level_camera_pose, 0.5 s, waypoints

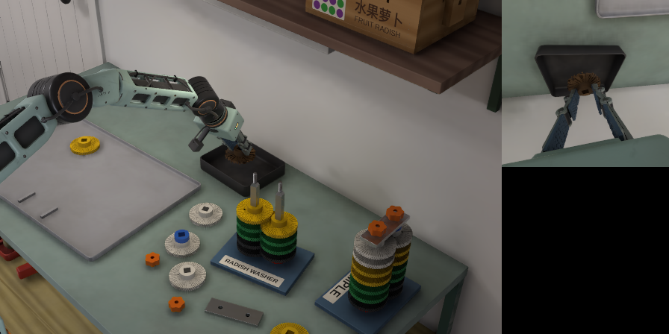R -29 1025 1479, 29 82 50, -87 1 48, 32. Base. Camera 1116, 0 59 80, 100 0 0
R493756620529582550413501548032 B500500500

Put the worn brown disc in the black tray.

R493764620529582549413501549000
